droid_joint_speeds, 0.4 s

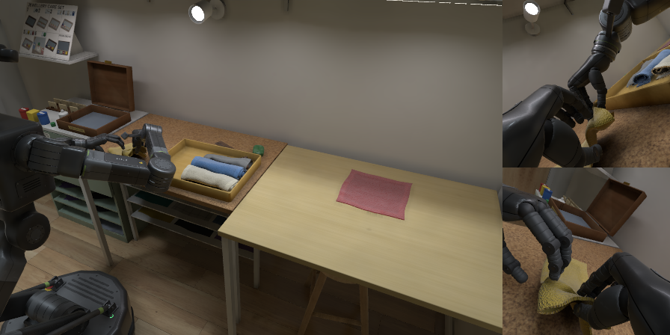R joints 62 43 -62 96 89 -40 -14, 542 -68 820, 4 39 -92, 58 74 34, 5, tips 15 32 125, 20 52 126, 3 52 125, -12 47 121, -28 49 110. L joints 53 40 -78 120 -20 -36 78, 477 -23 828, 51 -48 -72, -56 45 -69, 41, tips 15 -19 124, 21 -75 125, 4 -74 125, -12 -74 121, -27 -76 110. Torso joints 208. Base. Camera -507 -1132 1602, 77 35 -54, 41 -91 -1

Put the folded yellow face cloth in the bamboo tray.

[0.00, 0.00, 0.00, 0.00, 0.00, 0.00, 0.00, 1.00, 0.000, 0.000, 0.000, 0.000, 0.000, 0.000, 0.000, 0.000, 0.000, 0.000, 0.000, 0.000, 0.000, 0.000, 0.000, -0.03, 0.03, 0.01, 0.04, -0.02, 0.00, 0.00, 0.58, 0.000, 0.000, 0.000, 0.000, 0.003, -0.001, 0.000, 0.000, 0.000, 0.000, 0.000, 0.000, 0.000, 0.000, 0.000, 0.000, 0.000, 0.000, 0.000]
